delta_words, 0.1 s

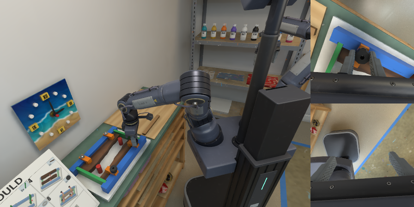R 629 455 1048, 0 100 0, 98 0 20, 110. L -146 640 630, 0 100 0, -6 0 -100, 29. Base. Camera 1591, -4 56 83, 100 7 0

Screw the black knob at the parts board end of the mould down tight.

R right 0 tipaway 0 L near 1 cw 11 close 29 B500500500
